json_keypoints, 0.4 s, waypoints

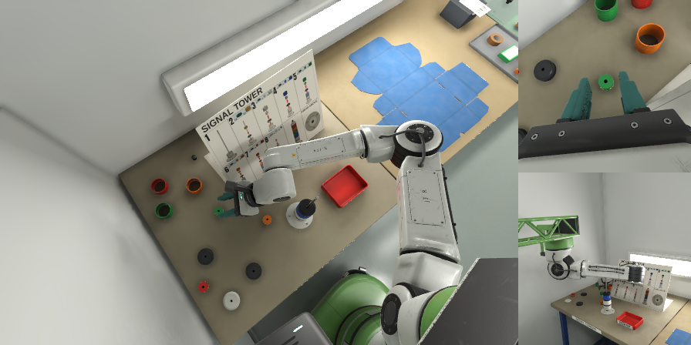R 783 88 70, 42 57 -70, 80 -60 0, 43. Base. Camera 602 138 860, 22 -25 -94, -70 -72 2
{"arm": {"points": [732.6, 19.2, 154.2, 758.1, 106.3, 69.6, 808.5, 68.8, 69.6]}, "base": [0.0, 0.0, 0.000]}

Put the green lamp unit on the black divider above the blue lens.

{"arm": {"points": [744.9, 36.4, 119.1, 770.0, 122.9, 33.8, 820.4, 85.4, 33.8]}}
